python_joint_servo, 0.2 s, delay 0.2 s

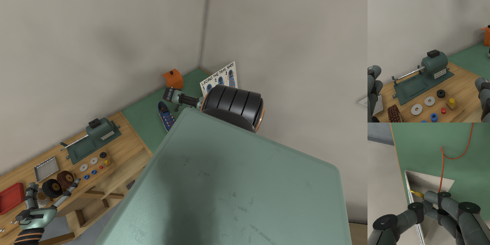R joints -6 42 90 7 -102 6, 320 -605 973, -28 -57 -77, 96 -20 -20, 0, tips 0 -3 144, 12 2 146, -12 1 145. L joints 5 12 87 86 -53 -1, 589 133 1075, 62 -76 -19, -78 -59 -20, 126, tips 0 75 145, 12 -74 147, -12 -74 147. Torso joints 901. Base. Head -62 57. Camera 85 -63 1649, 25 -48 -84, -89 -46 0
right.servo_j([-0.111, 0.733, 1.577, 0.115, -1.774, 0.110])
right.gripper.move(0.000)
right.move_thumb(0.000, -0.003, 0.144)
right.move_index(0.012, 0.002, 0.146)
right.move_middle(-0.012, 0.001, 0.145)
left.servo_j([0.083, 0.205, 1.519, 1.508, -0.922, -0.021])
left.gripper.move(0.126)
left.move_thumb(0.000, 0.075, 0.145)
left.move_index(0.012, -0.074, 0.147)
left.move_middle(-0.012, -0.074, 0.147)
torso.move(0.901)
base.move(0.000, 0.000, 0.000)
head.move(-1.089, 0.998)

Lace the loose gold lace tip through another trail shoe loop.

right.servo_j([-0.114, 0.532, 1.413, -0.004, -1.655, 0.725])
right.move_thumb(0.000, 0.013, 0.135)
right.move_index(0.012, -0.010, 0.139)
right.move_middle(-0.012, -0.011, 0.139)
left.servo_j([0.083, 0.206, 1.518, 1.509, -0.922, -0.022])
head.move(-1.087, 0.999)
